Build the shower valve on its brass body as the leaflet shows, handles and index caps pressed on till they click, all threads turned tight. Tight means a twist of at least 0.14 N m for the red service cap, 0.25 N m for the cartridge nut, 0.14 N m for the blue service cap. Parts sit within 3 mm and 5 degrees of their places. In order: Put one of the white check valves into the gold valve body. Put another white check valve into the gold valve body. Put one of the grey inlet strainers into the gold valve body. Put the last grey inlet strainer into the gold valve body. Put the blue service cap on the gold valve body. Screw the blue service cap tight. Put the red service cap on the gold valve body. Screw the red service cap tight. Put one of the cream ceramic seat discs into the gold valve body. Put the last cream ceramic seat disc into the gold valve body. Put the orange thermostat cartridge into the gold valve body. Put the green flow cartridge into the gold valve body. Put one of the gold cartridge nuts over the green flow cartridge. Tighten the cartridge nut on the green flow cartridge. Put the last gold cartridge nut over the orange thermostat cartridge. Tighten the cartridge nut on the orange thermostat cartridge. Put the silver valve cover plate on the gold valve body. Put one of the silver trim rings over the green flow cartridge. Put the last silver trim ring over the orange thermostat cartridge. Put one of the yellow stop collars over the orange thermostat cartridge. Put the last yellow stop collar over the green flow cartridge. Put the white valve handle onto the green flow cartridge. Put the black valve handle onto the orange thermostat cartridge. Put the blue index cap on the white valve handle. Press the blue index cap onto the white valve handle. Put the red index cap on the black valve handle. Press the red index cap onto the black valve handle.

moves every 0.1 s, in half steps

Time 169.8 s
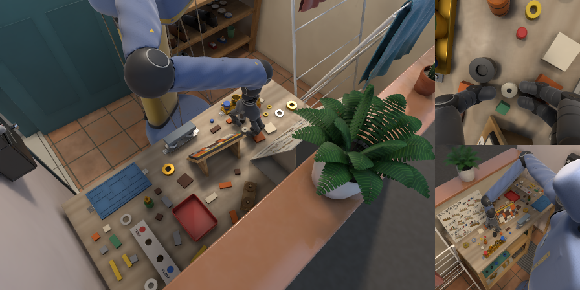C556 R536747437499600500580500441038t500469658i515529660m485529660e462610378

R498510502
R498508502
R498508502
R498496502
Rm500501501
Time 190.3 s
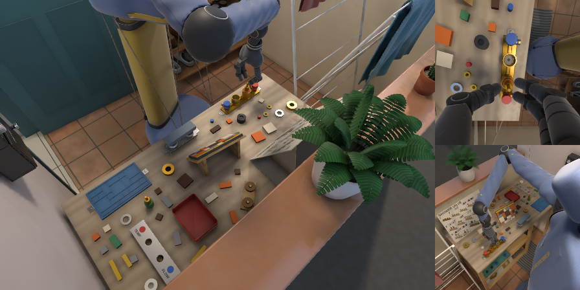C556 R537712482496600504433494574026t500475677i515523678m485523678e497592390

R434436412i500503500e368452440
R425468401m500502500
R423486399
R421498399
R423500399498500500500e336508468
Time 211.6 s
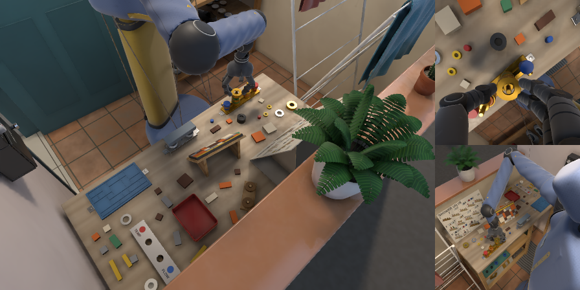C556 R528727477498600501400498506041t500468676i515531678m485531678e490598386

R498506502500500500500
R498508502
R498508502
R498508502
R500508502
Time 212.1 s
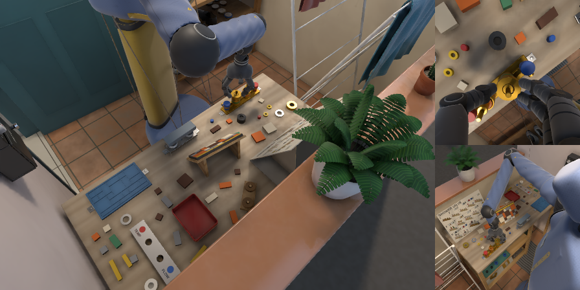C556 R527730477498600501400498505041t500468676i515531678m485531678e490600386

R500508502
R500508502
R498508502
R498508504
R498508504
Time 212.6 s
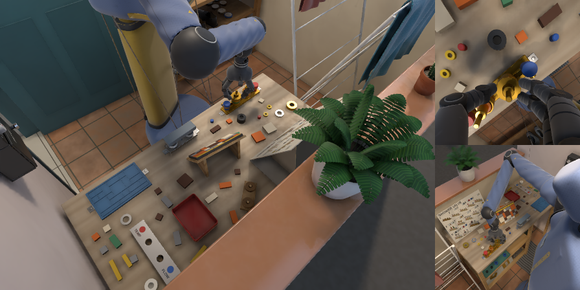C556 R528733477498600501400498505041t500468676i515531678m485531678e490602386

R500508502
hold
R498496502
hold
hold
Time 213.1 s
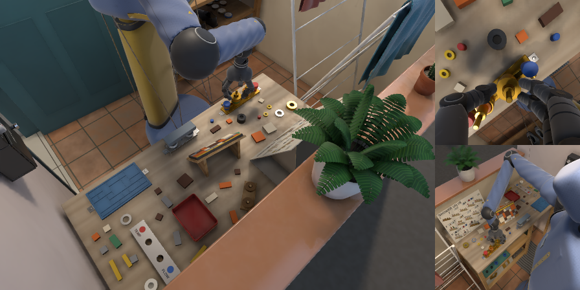C556 R528733477498600501400498505041t500468676i515531678m485531678e490603386

hold
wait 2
R498498502500540500500t500514496i500488497m500489497
R498498500500580500500t500519494i500485496m500485496
R498498500498598500500t500520494i500484496e482510493
R498498502498600502500m500484496
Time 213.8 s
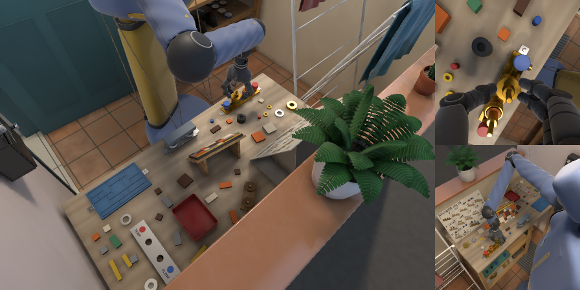C556 R528733476498600502413498550040t500468676i515531678m485531678e487605385

R498498502500598502500e480510493
R496498502500600500500
R496498502498600500500e482510493
R498498502498600500500
R498500504500596500500t500517495i500487497m500487497e484506495
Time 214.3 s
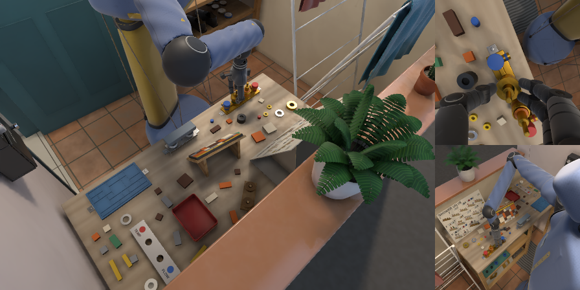C556 R527733476500600503486497599040t500468676i515531678m485530678e484607384

R498498502500566500500t500507498i500494499m500495499
R498494502500528500500t500499500i500501500m500501500
R500492502t500498500i500502500m500502500
R500488502t500497500i500503500m500503500
R498482502
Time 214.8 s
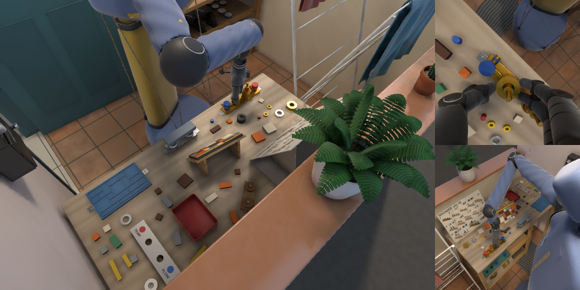C556 R527732476501600503516497599045t500465676i515533678m485533678e483607384

R498480502500496500500t500502500i500497500m500497500
R500484504500468500500t500505499i500495499m500495499
R500490504500430500500t500501500i500498500m500498500
R502496504500408500500t500503499i500497499m500497499e506492502
R502498502500402500500t500510498i500492498m500492498
